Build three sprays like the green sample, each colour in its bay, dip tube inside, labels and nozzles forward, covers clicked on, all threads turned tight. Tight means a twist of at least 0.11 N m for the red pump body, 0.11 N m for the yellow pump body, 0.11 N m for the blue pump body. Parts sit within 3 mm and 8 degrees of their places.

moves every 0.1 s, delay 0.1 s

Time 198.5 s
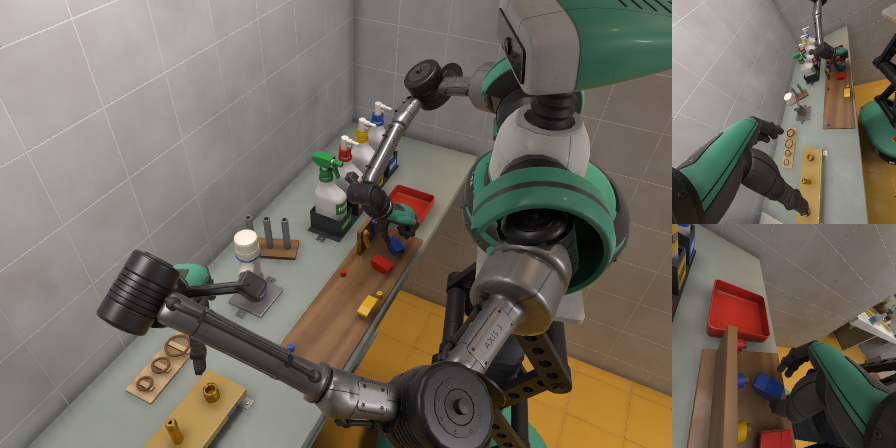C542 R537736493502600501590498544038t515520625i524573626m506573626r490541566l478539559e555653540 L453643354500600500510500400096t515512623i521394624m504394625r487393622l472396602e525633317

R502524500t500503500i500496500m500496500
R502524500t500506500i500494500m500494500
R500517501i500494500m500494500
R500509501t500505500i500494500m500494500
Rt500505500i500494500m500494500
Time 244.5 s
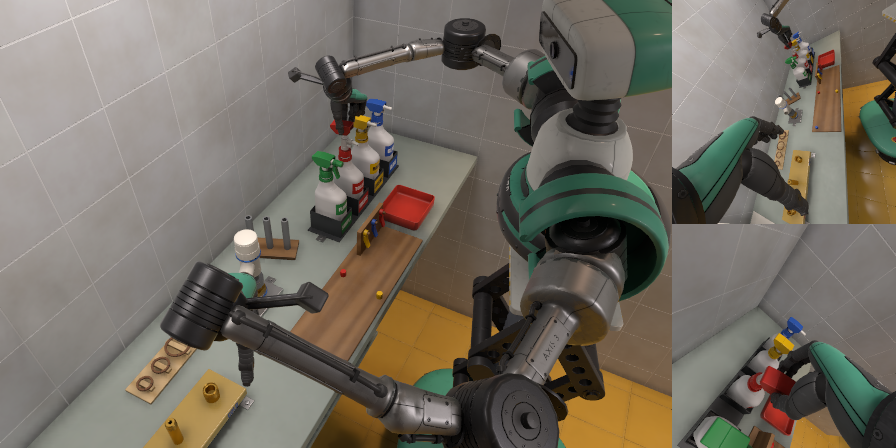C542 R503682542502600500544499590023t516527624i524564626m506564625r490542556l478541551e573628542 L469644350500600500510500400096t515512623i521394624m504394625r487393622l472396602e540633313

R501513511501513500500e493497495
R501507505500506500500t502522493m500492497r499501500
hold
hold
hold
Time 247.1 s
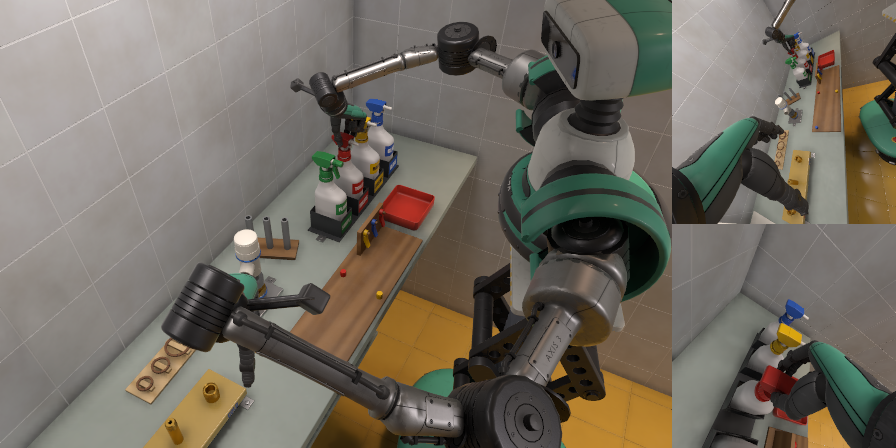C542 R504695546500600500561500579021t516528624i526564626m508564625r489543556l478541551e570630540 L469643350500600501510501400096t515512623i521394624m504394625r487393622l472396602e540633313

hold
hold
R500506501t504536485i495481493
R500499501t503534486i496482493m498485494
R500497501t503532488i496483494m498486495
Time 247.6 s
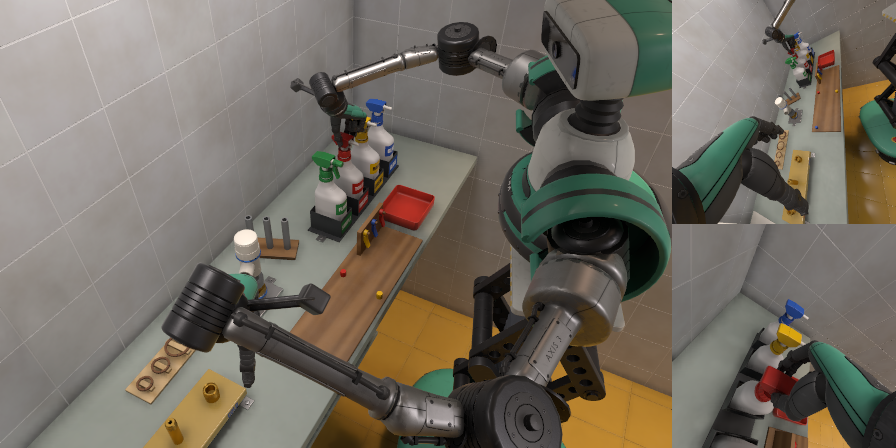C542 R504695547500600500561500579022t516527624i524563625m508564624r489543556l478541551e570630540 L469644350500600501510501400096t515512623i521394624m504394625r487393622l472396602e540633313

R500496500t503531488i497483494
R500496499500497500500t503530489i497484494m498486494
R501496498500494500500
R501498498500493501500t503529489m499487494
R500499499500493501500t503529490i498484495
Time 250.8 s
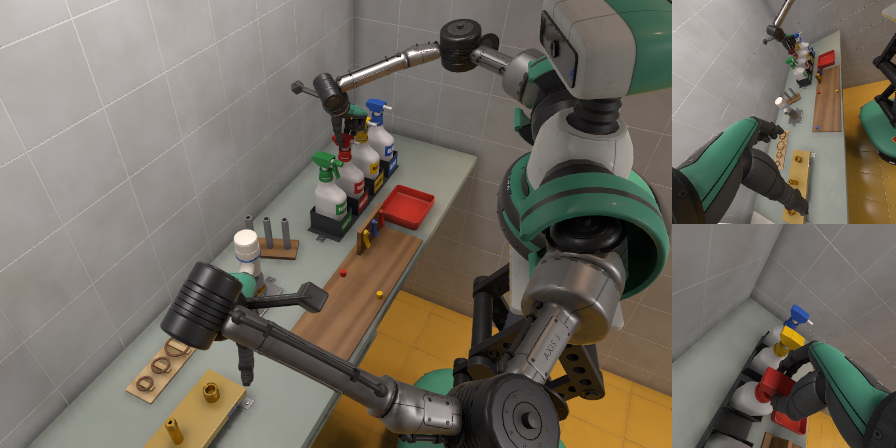C542 R504694546500600500553500585027t514524625i524565626m507566625r489543556l478541551e572629541 L469643350500600500510500400096t515512623i521394624m504394625r487393622l472396602e540633313

R500480500t500495500i500508500m500507500r500499502l500499503
Rt501496500r500498506
Rt501498500r500500505l501498506
R500500500r500499503l501499504
Rr500500502l500500502
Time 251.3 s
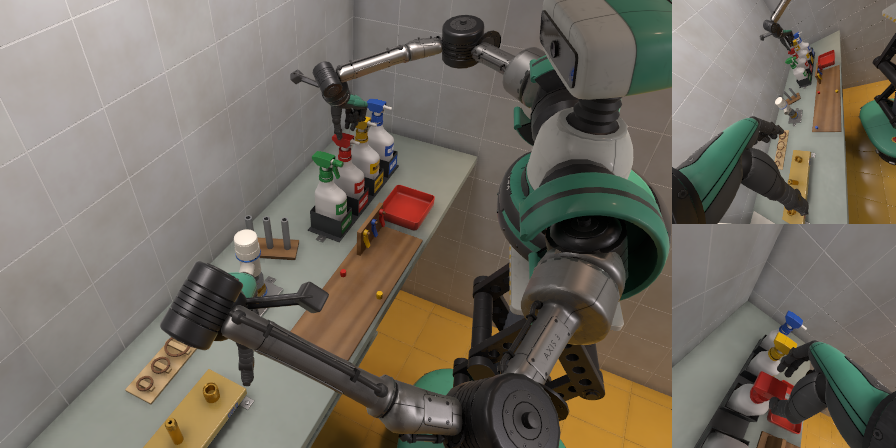C542 R504688546500600500553500585039t515520624i524574626m507573625r490541561l478540555e572627542 L469643350500600500510500400096t515512623i521394624m504394625r487393622l472396602e540633313

Rt500497501i499505501m499496498r500500502l500500502
Rt500487502i497515502m498483488r500500502
Rt500477501i494525500m499471468r500500502
Rt500474498i493525497m500477459l501500501
Rt500481497i494516496m501489465r500500502l501500501
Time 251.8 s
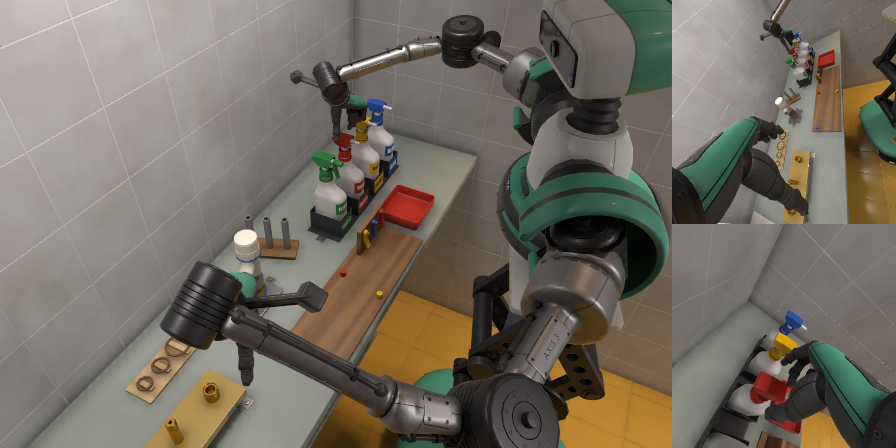C542 R504688546500600500553500585055t515502626i520595627m505548602r490541564l478539558e572627542 L469643350500600500510500400096t515512623i521394624m504394625r487393622l472396602e540633313

Rm501497484
Rm501499494r500499501l500500501
Rm500500497
R500498500500499500500t500507501i500497501
R499492498500493501500t500513501i500492501
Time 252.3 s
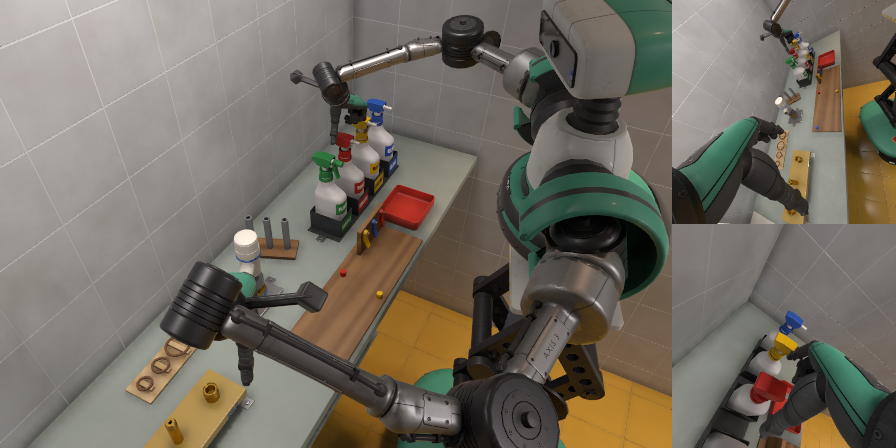C542 R504688546500600500553500585071t515488623i515605624m506543575r490540566l478539560e572627542 L469643350500600500510500400096t515512623i521394624m504394625r487393622l472396602e540633313

R496486495501485501500t500515501i500489501
R493483489501478501500t500513500i500488500
R490482484501474502500t500512500i500487500
R488485480502473502500t500514500i500487500e506489502
R487488478502473502500t500515500i500487500
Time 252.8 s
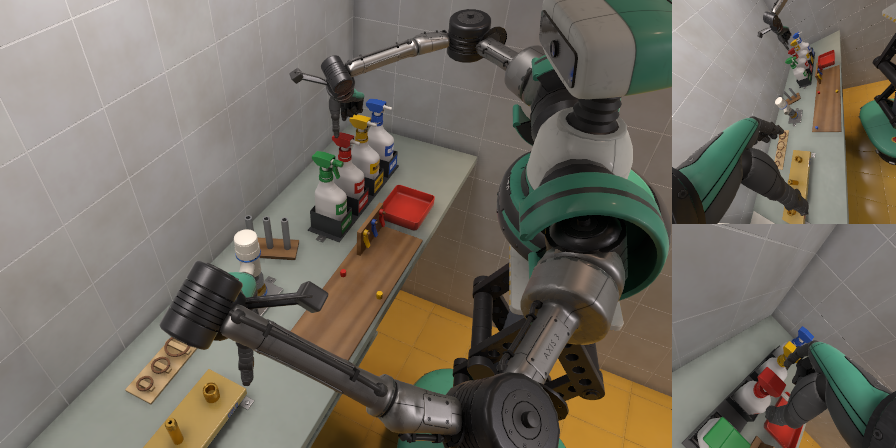C542 R500681541497600501521499598040t515510624i515587625m506543575r490540566l478539560e576624544 L469643350500600500510500400096t515512623i521394624m504394625r487393622l472396602e540633313

R488492476502473501500t500512500i500488500
R490495474502473501500t500509500i500488500
R492498473503473501500t500499500i500498500
R494501473503473501500t501508498i501490498m500500498r500500499l501500499
R496505473502473501500t500502500i500496500m500501500r501500500l501500500
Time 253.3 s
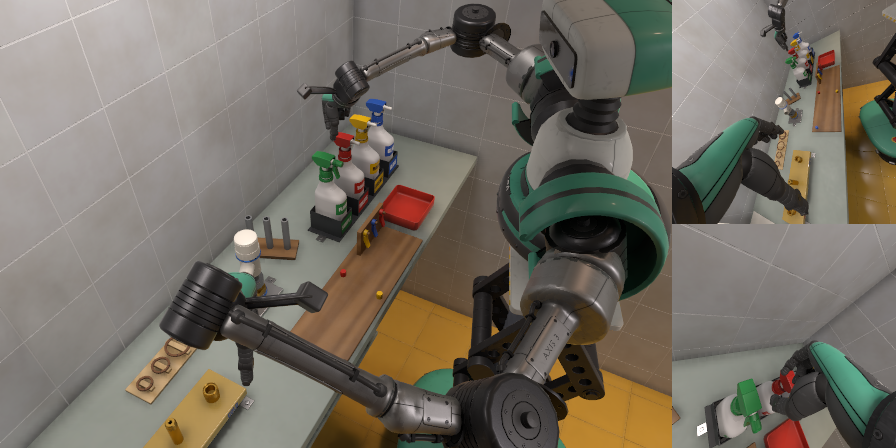C542 R494678528494600505471494596020t515523624i515572625m506543574r490540566l478539560e578621545 L469643350500600500510500400096t515512623i521394624m504394625r487393622l472396602e540633313

R499509473502473501500t500503500e510500505
R502511474503473501500t499499501i499502501m500500501r500500501
R504512476503473501500t501511497i501490497m500500499r500500499l500500499
R506515477503473501500t500501500i500498500m500500501r499500500l499500500
R508517479504473501500t500507498i500493498m500500499r500500499l500500499
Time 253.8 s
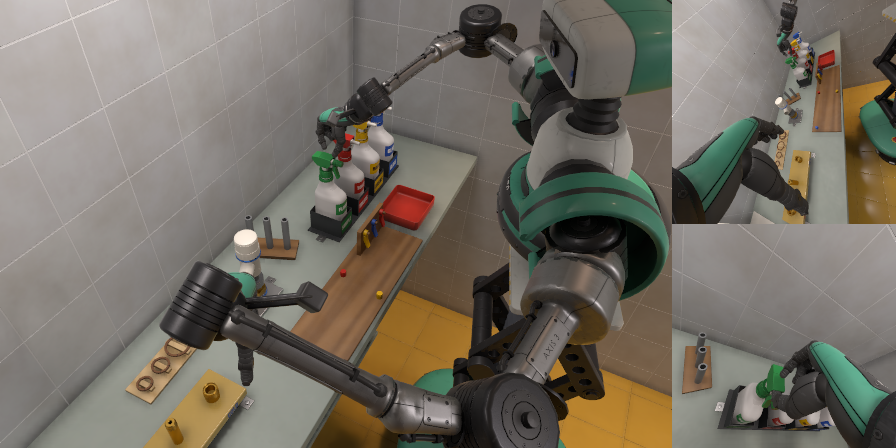C542 R494683514490599506429489569007t516531623i516563624m506544574r490540566l479539559e583622547 L469643350500600500510500400096t515512623i521394624m504394625r487393622l472396602e540633313

R509518480504473500500t499495501i499504501m500500501r500500501l500500501
R511519481504473500500i499503501
R512519483504474500500e516504506
R513520484504474500500e517503506
R513520486504473500500
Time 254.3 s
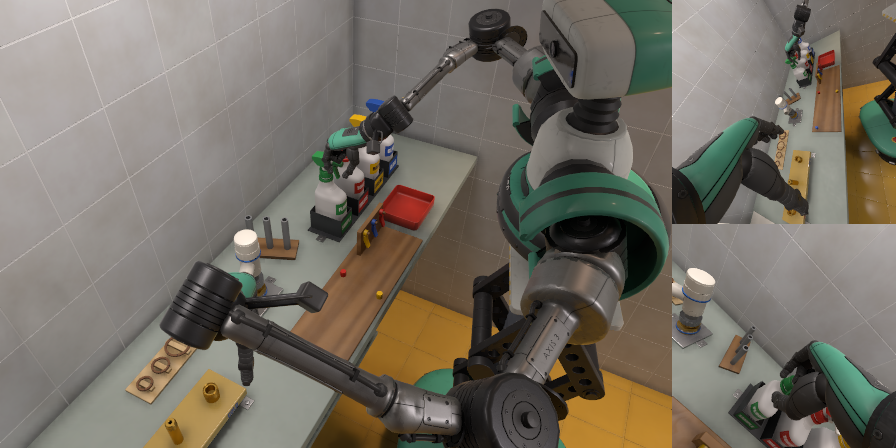C542 R499693504487599509405485526012t515528624i515567625m506544574r490540566l479539560e590626550 L469643350500600500510500400096t515512623i521394624m504394625r487393622l472396602e540633313

R514520487505473500500
R515520488505473500500
R516521488505474499500
R515521490505474499500
R516521491505473499500
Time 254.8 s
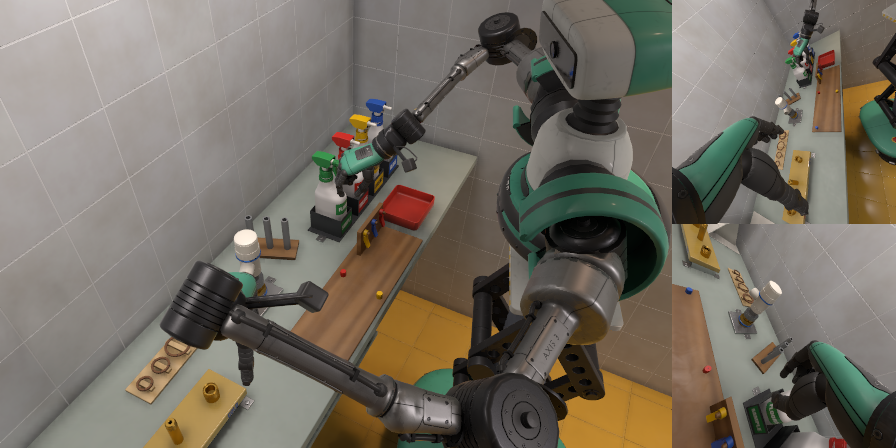C542 R507704497483598511404486476013t515527624i515567625m506544574r490540566l479539560e598629552 L469643350500600500510500400096t515512623i521394624m504394625r487393622l472396602e540633313

R516522492506473499500
R516521492506474499500e503504500
R516522493506474499500e502506500
R516522494506474499500e500505500
R514521495506476499500e496504499
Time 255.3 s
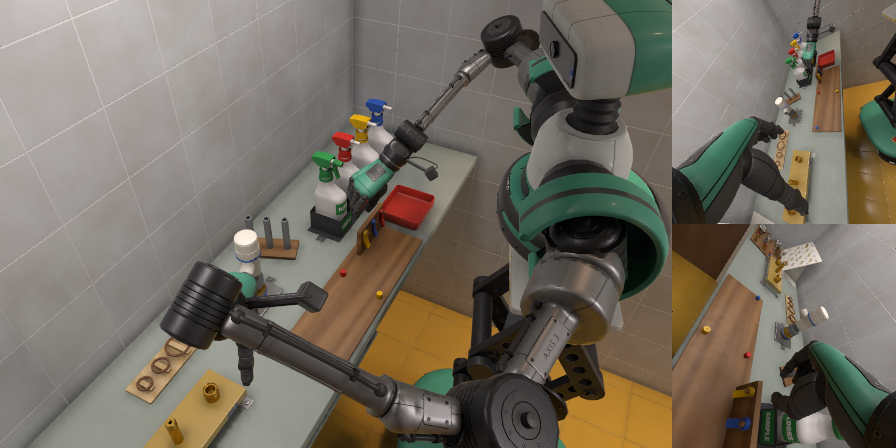C542 R515716493479597512426493433013t515527624i515567625m506544574r490540566l479539560e601631552 L469643350500600500510500400096t515512623i521394624m504394625r487393622l472396602e540633313

R511517496506479499500e495504499
R508513498505484499500e495503499
R505511499503489499500e496505499
R502506499502494499500e498503500
hold
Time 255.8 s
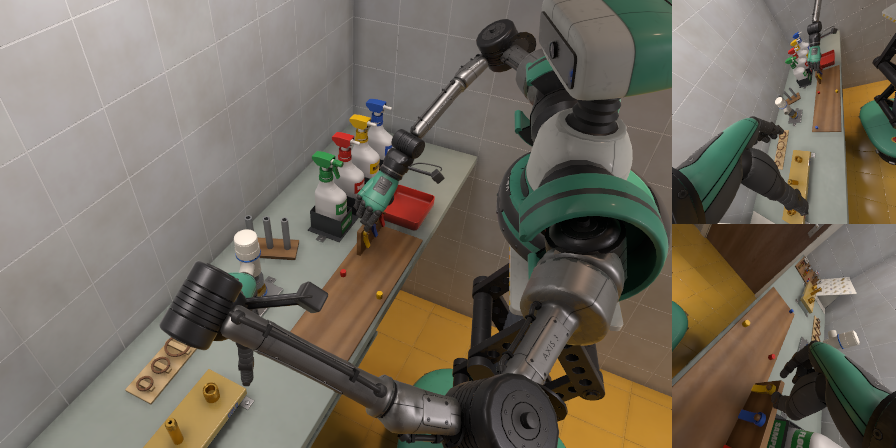C542 R520724492477596513450500414013t515527624i515567625m506544574r490540566l479539560e599634552 L469643350500600500510500400096t515512623i521394624m504394625r487393622l472396602e540633313

hold
hold
R497510502500500501500
R494520503t500502500i500497500
R494521503t500504500i500495500
R495514502499500500500i500495500
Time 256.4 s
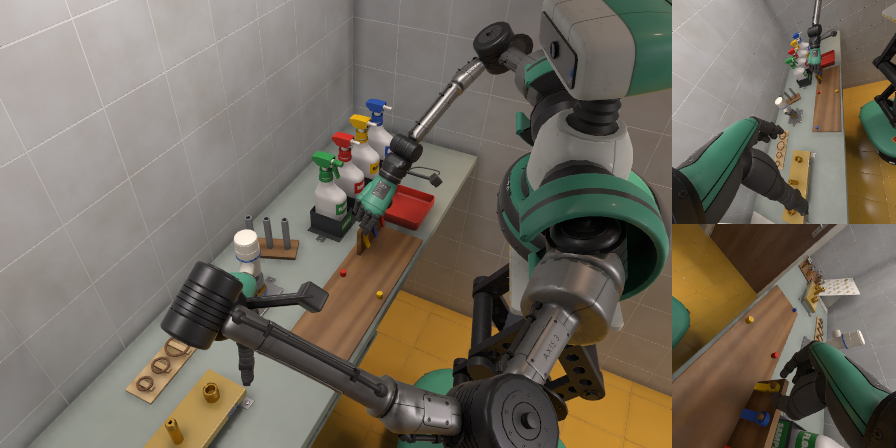C542 R519727492477596514450501413013t515527624i515567625m506544574r490540566l479539560e596635551 L469643350500600500510500400096t515512623i521394624m504394625r487393622l472396602e540633313

R498507501t500503500i500495500
Rt500503500i501495500
Ri501494500
Rt500501500i500497499
Rt501505498i501493497m500500497r500500498l500500498
